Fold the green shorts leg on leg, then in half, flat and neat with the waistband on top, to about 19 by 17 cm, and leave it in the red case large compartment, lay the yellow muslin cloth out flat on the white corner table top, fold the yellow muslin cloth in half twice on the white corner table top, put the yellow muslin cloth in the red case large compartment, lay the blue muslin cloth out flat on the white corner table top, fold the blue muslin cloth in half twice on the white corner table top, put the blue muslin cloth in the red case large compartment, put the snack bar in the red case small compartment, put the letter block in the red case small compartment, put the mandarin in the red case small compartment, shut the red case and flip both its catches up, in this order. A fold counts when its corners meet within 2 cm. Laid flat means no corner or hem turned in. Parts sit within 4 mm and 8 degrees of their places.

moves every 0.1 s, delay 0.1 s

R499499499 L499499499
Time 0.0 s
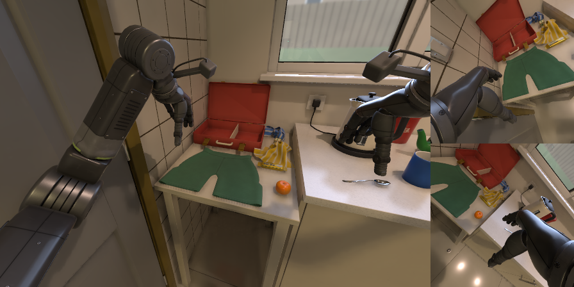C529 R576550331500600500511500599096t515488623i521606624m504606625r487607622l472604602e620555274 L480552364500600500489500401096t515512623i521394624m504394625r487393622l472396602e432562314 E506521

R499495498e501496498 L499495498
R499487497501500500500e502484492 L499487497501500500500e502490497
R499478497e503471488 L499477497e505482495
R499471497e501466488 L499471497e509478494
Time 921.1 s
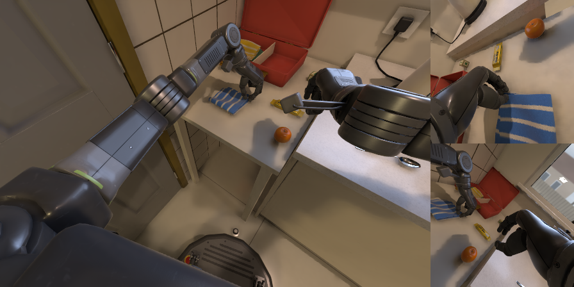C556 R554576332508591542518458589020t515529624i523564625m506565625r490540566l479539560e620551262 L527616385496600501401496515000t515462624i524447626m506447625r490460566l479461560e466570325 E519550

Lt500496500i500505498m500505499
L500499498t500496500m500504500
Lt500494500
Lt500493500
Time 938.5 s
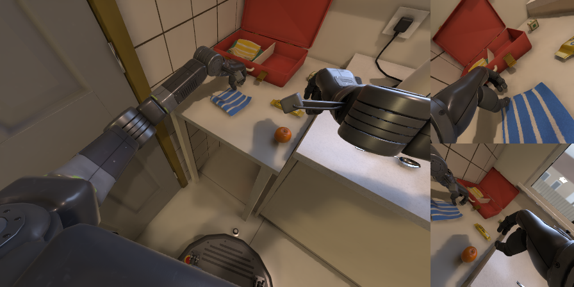C556 R554576332508591542518458589020t515529624i523564625m506565625r490540566l479539560e620551262 L517616404516597519437525426020t515471624i524435625m506436625r490460566l478461560e442588321 E519550

L500501499
L500501499
hold
L500500499
hold
L499499500
L498499500
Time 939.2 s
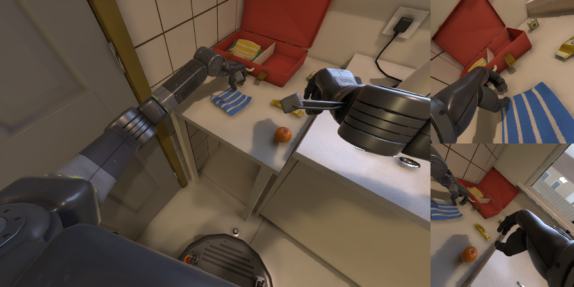C556 R554576332508591542518458589020t515529624i523564625m506565625r490540566l479539560e620551262 L517616405516597519437525426019t515470624i524435625m506436625r490460566l478461560e442588321 E519550

L497499500
L496499500t499502500
L496499501
L496499501
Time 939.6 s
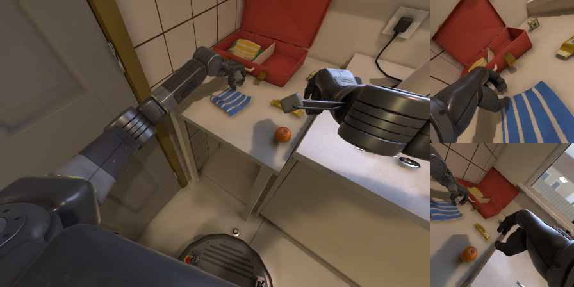C556 R554576332508591542518458589020t515529624i523564625m506565625r490540566l479539560e620551262 L516616405516597519437525426020t515470624i524435625m506436625r490460566l478461560e441588321 E519550

L496498501t499502501
L496499501
hold
hold
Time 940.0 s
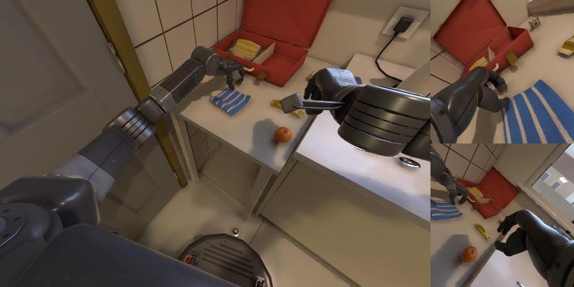C556 R554576332508591542518458589020t515529624i523564625m506565625r490540566l479539560e620551262 L515616406516597519437525426020t515471625i524435625m506436625r490460566l478461560e441588321 E519550

L499499500t499501500
hold
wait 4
L500497499
L500495499
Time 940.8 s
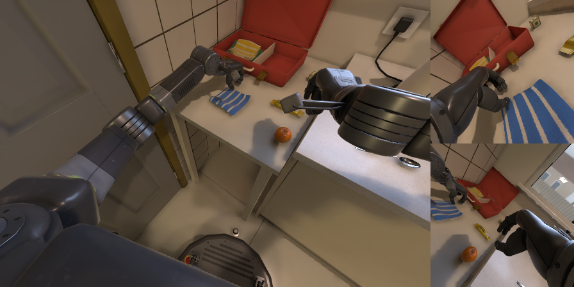C556 R554576332508591542518458589020t515529624i523564625m506565625r490540566l479539560e620551262 L515616406516597519437525426021t515471625i524435625m506436625r490460566l478461560e441588321 E519550

L500491500
L500489499t500499500
L501488498t501499500
L501489497
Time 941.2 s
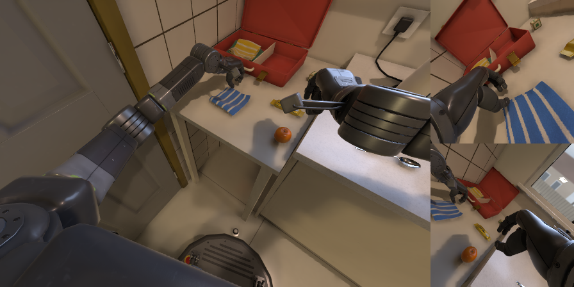C556 R554576332508591542518458589020t515529624i523564625m506565625r490540566l479539560e620551262 L515613406516597519437525426021t514471625i524435625m506436625r490460566l478461560e441586321 E519550

L502489496
L503490494
L505491492
L505491491
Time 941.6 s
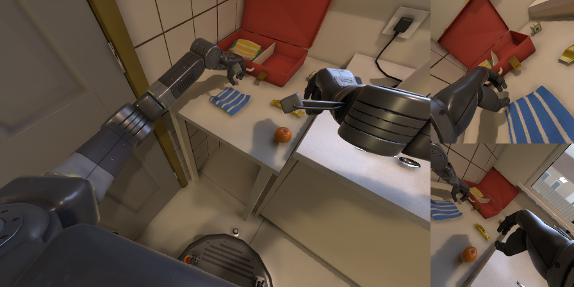C556 R554576332508591542518458589020t515529624i523564625m506565625r490540566l479539560e620551262 L516609404516597520437525426020t515471625i524435625m506436625r490460566l478461560e441586322 E519550

L505493492
L503495494
L502497496
L501498498500500499500
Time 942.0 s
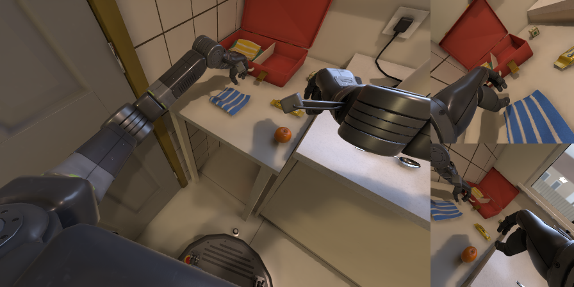C556 R554576332508591542518458589020t515529624i523564625m506565625r490540566l479539560e620551262 L518607402516597520437525426020t515471625i524435625m506436625r490460566l478461560e441586322 E519550

hold
hold
hold
L501499497
L502499494
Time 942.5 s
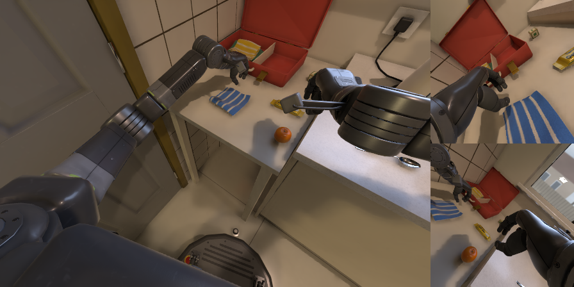C556 R554576332508591542518458589020t515529624i523564625m506565625r490540566l479539560e620551262 L518607402517597520437526426020t515471625i524435625m506436625r490460566l478461560e441586321 E519550

L504499491
L504499489500500501500
L506499488
L506499488
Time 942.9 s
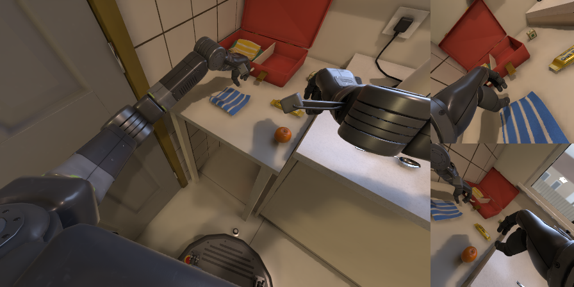C556 R554576332508591542518458589020t515529624i523564625m506565625r490540566l479539560e620551262 L520607398516597519437525426020t515471625i524435625m506436625r490460566l478461560e440587321 E519550

L507499488
L506500489
L507500489499500500500
L507500489
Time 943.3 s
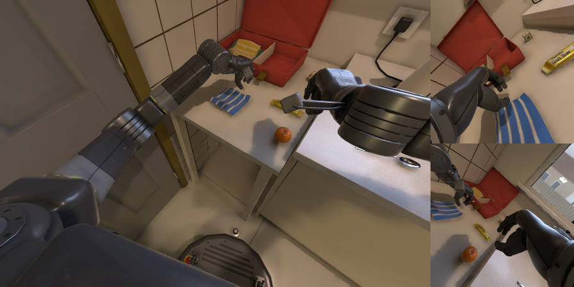C556 R554576332508591542518458589020t515529624i523564625m506565625r490540566l479539560e620551262 L523607394516597519437525426020t515471625i524435625m506436625r490460566l478461560e441589320 E519550

L507501489
L506503489
L507504490
L507506491
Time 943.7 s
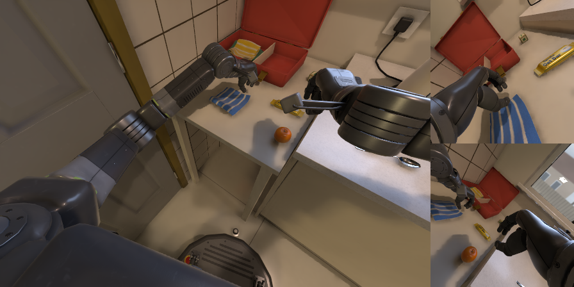C556 R554576332508591542518458589020t515529624i523564625m506565625r490540566l479539560e620551262 L526608390516597519437525426020t515471625i524435625m506436625r490460566l478461560e441591319 E519550

L507508492
L506509494
L505508497
L504509500
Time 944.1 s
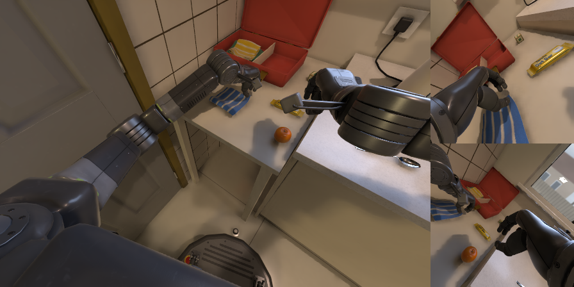C556 R554576332508591542518458589020t515529624i523564625m506565625r490540566l479539560e620551262 L528612388516597519437525426020t515471625i524435625m506436625r490460566l478461560e443593318 E519550

L503507501
L501506500
hold
hold
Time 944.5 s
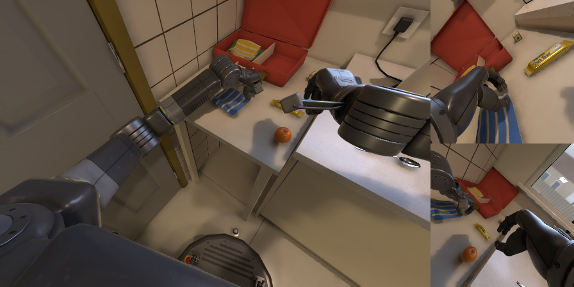C556 R554576332508591542518458589020t515529624i523564625m506565625r490540566l479539560e620551262 L530615388516597519437524426020t515471625i524435625m506436625r490460566l478461560e444594318 E519550

hold
L500499499
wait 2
L500500499
hold
L499500499
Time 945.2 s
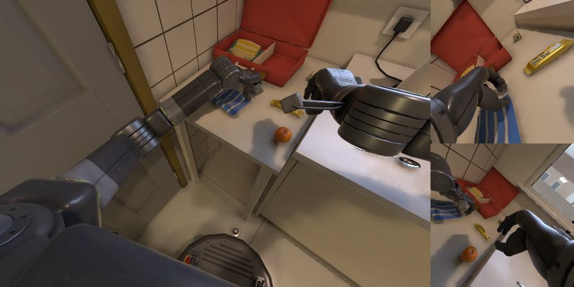C556 R554576332508591542518458589020t515529624i523564625m506565625r490540566l479539560e620551262 L530616388516597519437525426020t515471625i524435625m506436625r490460566l478461560e444594318 E519550

L499500499
hold
hold
L500501500
hold
L500500499
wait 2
Lt500501499
hold
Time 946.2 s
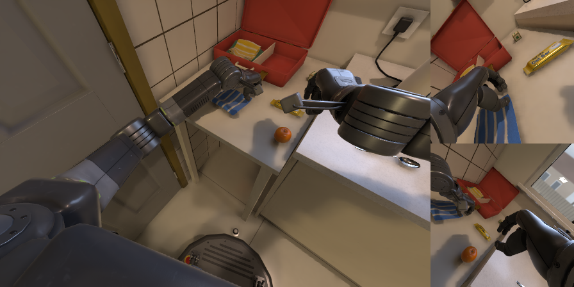C556 R554576332508591542518458589020t515529624i523564625m506565625r490540566l479539560e620551262 L530616388516597519437524426019t515470624i524435625m506436625r490460566l478461560e444594318 E519550

Lt500502500
hold
hold
hold
Lt500501501
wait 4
L499496499t501508500i500495500m500495500
L499493500t501509500
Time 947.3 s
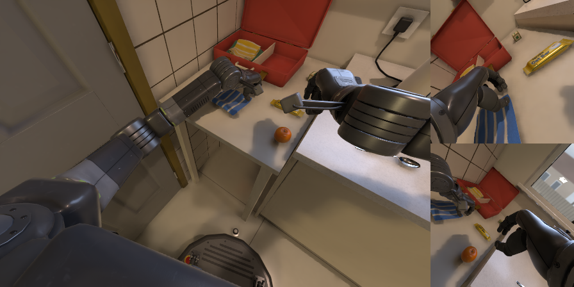C556 R554576332508591542518458589020t515529624i523564625m506565625r490540566l479539560e620551262 L530616388516597519437524426020t515470624i524435625m506435625r490460566l478461560e444594318 E519550

L499489500500500501500t501509500
L498487499499501501500t500501500
L495487498498501502500t499498500
L490487497497501503500
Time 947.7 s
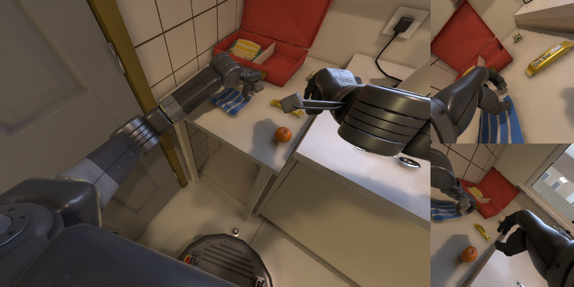C556 R554576332508591542518458589020t515529624i523564625m506565625r490540566l479539560e620551262 L529612388515597518436523426033t516478624i524430625m506431625r490460566l478461560e444592319 E519550

L485488496497501503500t500498500
L482490496496501503500
L481493496496500503500
L482495496496500503500
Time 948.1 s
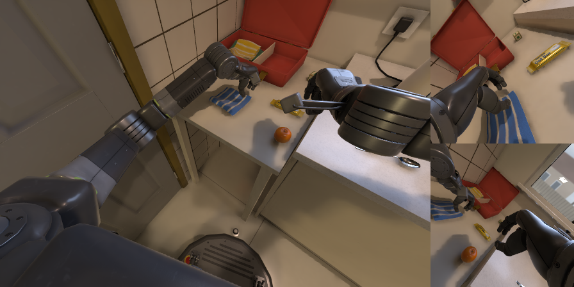C556 R554576332508591542518458589020t515529624i523564625m506565625r490540566l479539560e620551262 L523608386511599513435517426030t515476624i524430625m506431625r490460566l478461560e440589320 E519550

L482497496497501503500
L484498496497501503500
L484499496497501503500
L484499496497500502500
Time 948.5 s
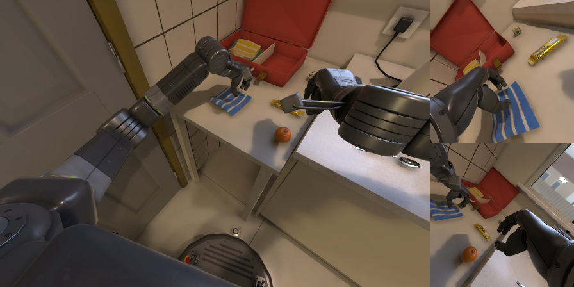C556 R554576332508591542518458589020t515529624i523564625m506565625r490540566l479539560e620551262 L516608385507599508434511426030t515476624i524430625m506431625r490460566l478461560e436588320 E519550

L483499496498500502500
L483499496498500503500
L483499496497501503500
L483500496497501503500
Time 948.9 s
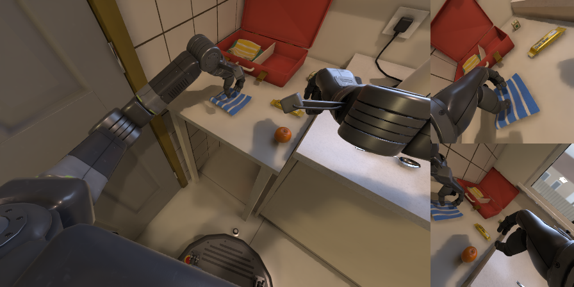C556 R554576332508591542518458589020t515529624i523564625m506565625r490540566l479539560e620551262 L510608383503600505433506426030t515476624i524430625m506431625r490460566l478461560e432587319 E519550

L484500496497501502500
L485501496498500502500
L488500497498500502500
L491500498
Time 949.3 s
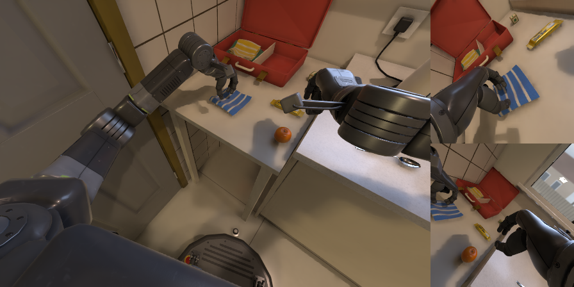C556 R554576332508591542518458589020t515529624i523564625m506565625r490540566l479539560e620551262 L503609382501600501433501426030t515476624i524430625m506431625r490460566l478461560e428587319 E519550

L495499499
hold
hold
L501500498499499501500t500503500i500497500m500496500
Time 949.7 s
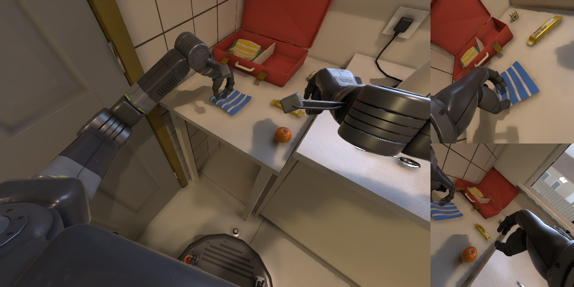C556 R554576332508591542518458589020t515529624i523564625m506565625r490540566l479539560e620551262 L502609381500600500432500426030t515476624i524430625m506430625r490460566l478461560e427587319 E519550

L502500496497499502500t500509500i500491500m500491500
L503501495496498504500t500509500m500491500
L503502494495497505500
L503502494495497505500
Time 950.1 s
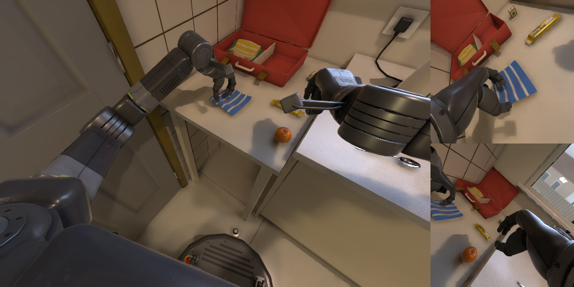C556 R554576332508591542518458589020t515529624i523564625m506565625r490540566l479539560e620551262 L502610380495600495435493425048t515485624i524422625m506421625r490460566l478461560e430586320 E519550

L502503494495497504500
L501503494497498503500
L500504494498499502500
L500505494498500501500
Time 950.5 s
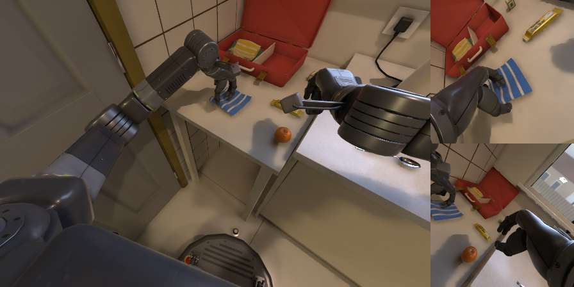C556 R554576332508591542518458589020t515529624i523564625m506565625r490540566l479539560e620551262 L503611377491599489437486423049t515485624i524421625m506421625r490460566l478461560e432586320 E519550

L499505494498500501500
L498505494499500501500
L498505494
L497504496
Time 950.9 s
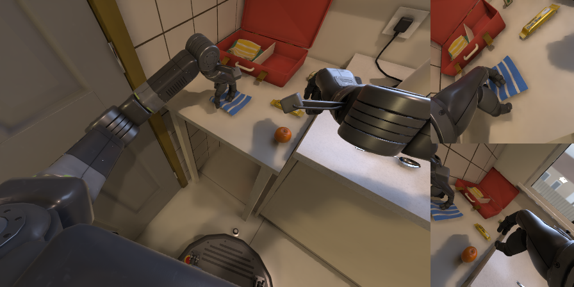C556 R554576332508591542518458589020t515529624i523564625m506565625r490540566l479539560e620551262 L502614375490599488438484424049t515485624i524421625m506421625r490460566l478461560e431587320 E519550

L498502497
hold
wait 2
L499499499500500501500
L499499500
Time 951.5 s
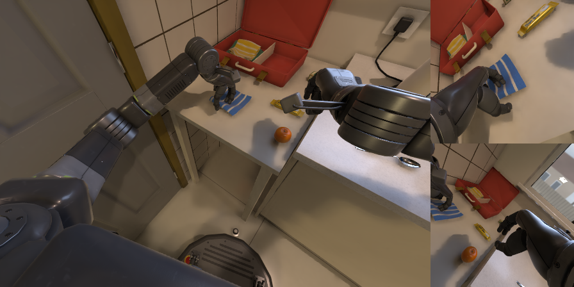C556 R554576332508591542518458589020t515529624i523564625m506565625r490540566l479539560e620551262 L502615375490599488438484424049t515485624i524421625m506421625r490460566l478461560e431587319 E519550

L499500500
hold
L500500499
hold
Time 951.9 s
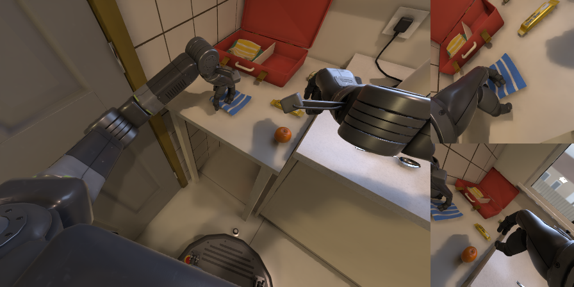C556 R554576332508591542518458589020t515529624i523564625m506565625r490540566l479539560e620551262 L502615375489599488438484424049t515485624i524421625m506421625r490460566l478461560e431587319 E519550

L499500498
L498500497
L497500496
L496500494
L494500492
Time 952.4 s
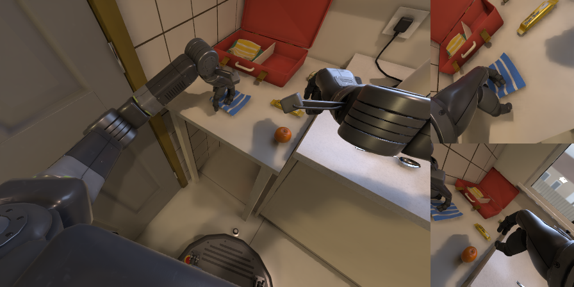C556 R554576332508591542518458589020t515529624i523564625m506565625r490540566l479539560e620551262 L501616374489599488438484424049t515485624i524421625m506421625r490460566l478461560e429588319 E519550

L493500490
L492500489
L491500488
L491500488i500499501
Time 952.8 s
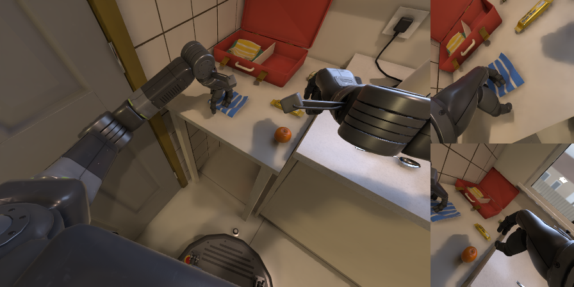C556 R554576332508591542518458589020t515529624i523564625m506565625r490540566l479539560e620551262 L498616370489599488438484423049t515485624i524421625m506421625r490460566l478461560e425589317 E519550

L491500487
L491500487
L490500487i500502500
L490500487
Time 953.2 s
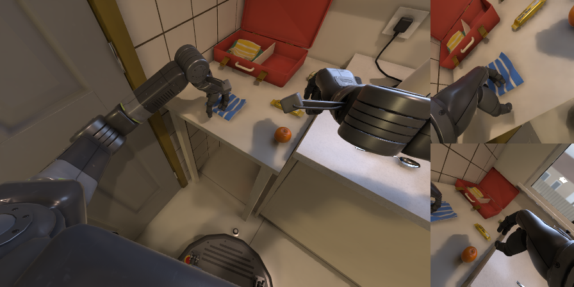C556 R554576332508591542518458589020t515529624i523564625m506565625r490540566l479539560e620551262 L495616366490599488438484423051t515485624i524419626m506421625r490460566l478461560e420590315 E519550

L491500487i500503500
L491500487
L491500488
L491500489
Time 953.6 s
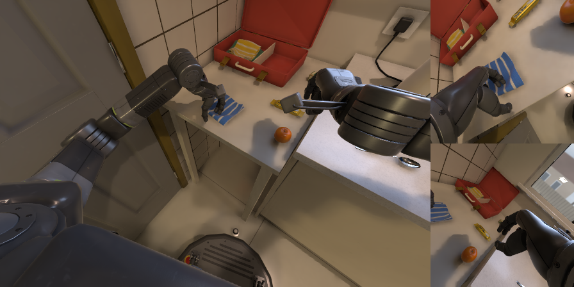C556 R554576332508591542518458589020t515529624i523564625m506565625r490540566l479539560e620551262 L491616361490599488438484423050t515486624i524421626m506421625r490460566l478461560e416591312 E519550

L492500489i500501499
L493499491
L494499492
L496499494
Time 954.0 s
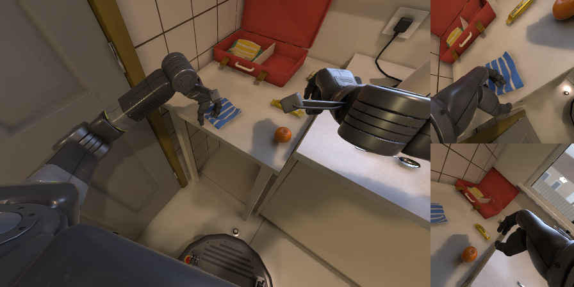C556 R554576332508591542518458589020t515529624i523564625m506565625r490540566l479539560e620551262 L488616357489599488438484423049t515486624i524422625m506421625r490460566l478461560e412591310 E519550

L497500495
L498499496i500499500
Li500499501
hold
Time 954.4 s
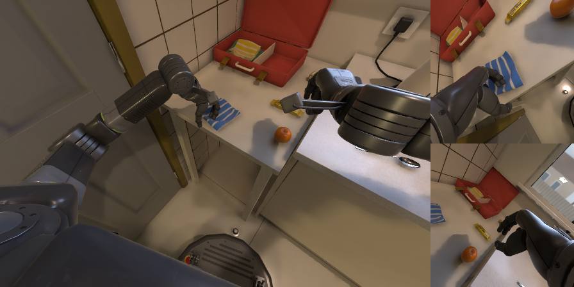C556 R554576332508591542518458589020t515529624i523564625m506565625r490540566l479539560e620551262 L487616356489599488438484424050t515486624i524421625m506421625r490460566l478461560e411591310 E519550

hold
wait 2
L500497499
L500495499
L500492499
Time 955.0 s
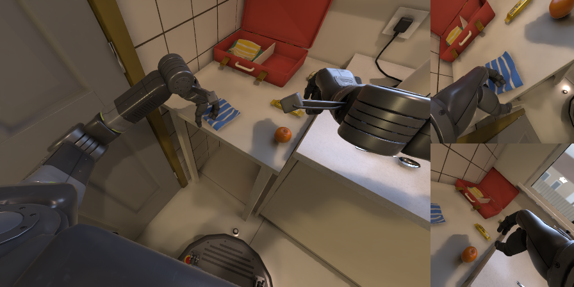C556 R554576332508591542518458589020t515529624i523564625m506565625r490540566l479539560e620551262 L487615356489599488438484424050t515486624i524421626m506421625r490460566l478461560e411591310 E519550

L500490499499501500500
L499489500498502501500
L497488501498503502500
L494488501498504502500
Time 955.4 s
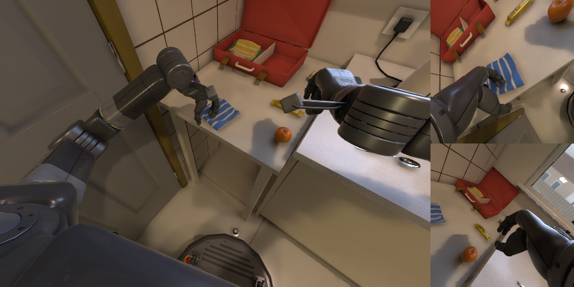C556 R554576332508591542518458589020t515529624i523564625m506565625r490540566l479539560e620551262 L487611356488598486436481425050t515486624i524421626m506421625r490460566l478461560e412589312 E519550

L491489501497504502500
L490491502497504502500
L490493501497503502500
L490496501498503502500
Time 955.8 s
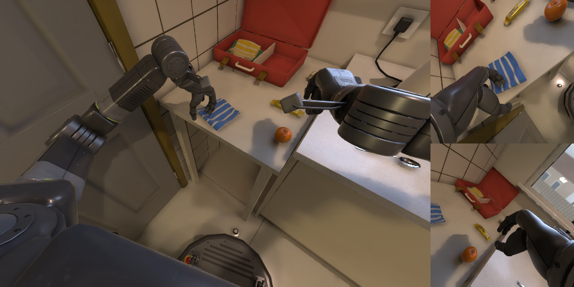C556 R554576332508591542518458589020t515529624i523564625m506565625r490540566l479539560e620551262 L483608356484597482433476430050t515486624i524421626m506421625r490460566l478461560e412586313 E519550

L490498501
L490501501500501501500
L491503500
L492503500
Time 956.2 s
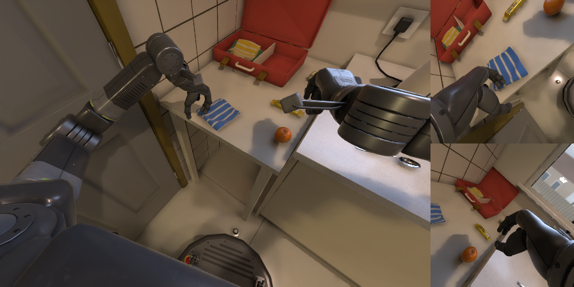C556 R554576332508591542518458589020t515529624i523564625m506565625r490540566l479539560e620551262 L478609357482597482432475431050t515486624i524421626m506421625r490460566l478461560e409585312 E519550

L495503500
L497501500
hold
hold
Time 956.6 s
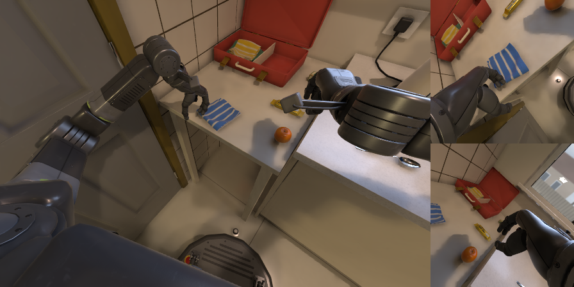C556 R554576332508591542518458589020t515529624i523564625m506565625r490540566l479539560e620551262 L477609357483597482432475431050t515486624i524421626m506421625r490460566l478461560e408586311 E519550

L500499499
hold
L500500499
L501501500
L502502501
L503503501500499500500
L504504502
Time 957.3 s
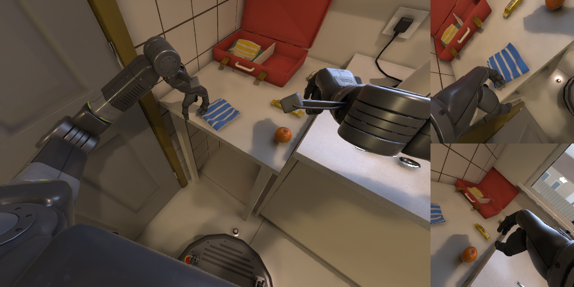C556 R554576332508591542518458589020t515529624i523564625m506565625r490540566l479539560e620551262 L478610358482597482432475431050t515486624i524421626m506421625r490460566l478461560e409586311 E519550

L505505502
L505505503
L505504503
L505503504
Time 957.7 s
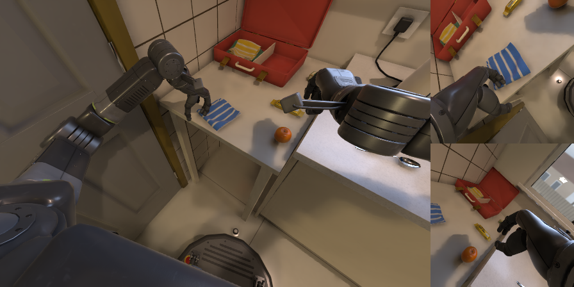C556 R554576332508591542518458589020t515529624i523564625m506565625r490540566l479539560e620551262 L479613359483597482432475431050t515486624i524421626m506421625r490460566l478461560e410587311 E519550

L506501504
L506499504
L506499505
L506499505
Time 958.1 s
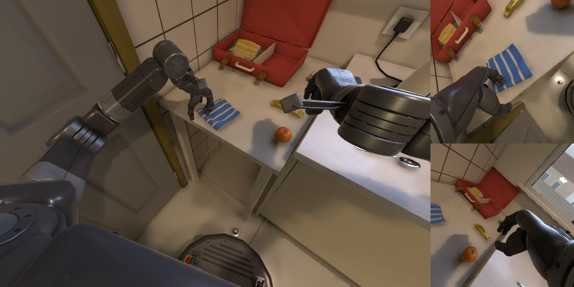C556 R554576332508591542518458589020t515529624i523564625m506565625r490540566l479539560e620551262 L482614362483597482432475431050t515486624i524421626m506421625r490460566l478461560e413587313 E519550

L506499505
L506499505
L506499505
L506499505
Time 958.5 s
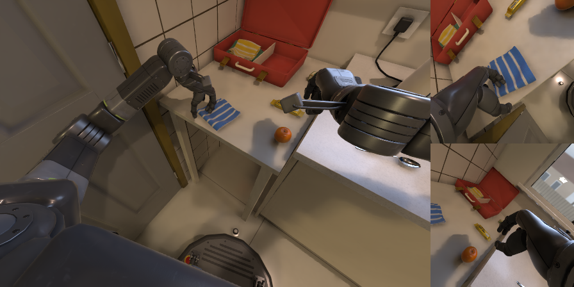C556 R554576332508591542518458589020t515529624i523564625m506565625r490540566l479539560e620551262 L484614364483597482432475431050t515486624i524421626m506421625r490460566l478461560e416587314 E519550

L506499505
L506499505
L506498505
L506498504
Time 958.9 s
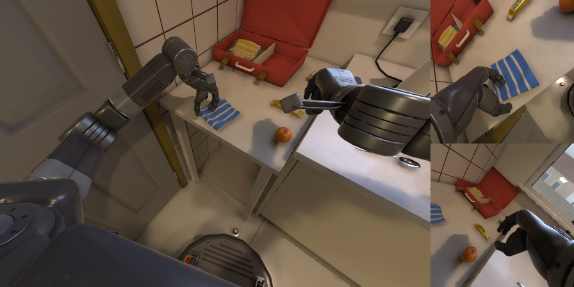C556 R554576332508591542518458589020t515529624i523564625m506565625r490540566l479539560e620551262 L486614366483597482432475431050t515486624i524421626m506421625r490460566l478461560e419587316 E519550

L506499504
L506499505
L506499505
L506498505
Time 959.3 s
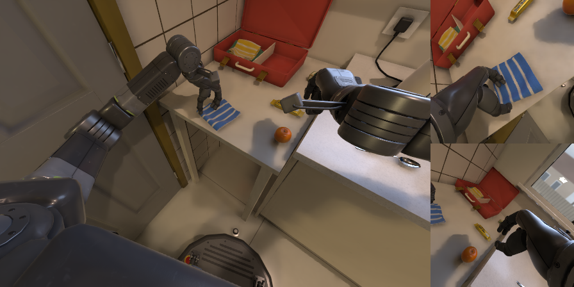C556 R554576332508591542518458589020t515529624i523564625m506565625r490540566l479539560e620551262 L489614369483597482433475431050t515486624i524421626m506421625r490460566l478461560e422586317 E519550

L506498505
L506499505
L506499505
L506499505
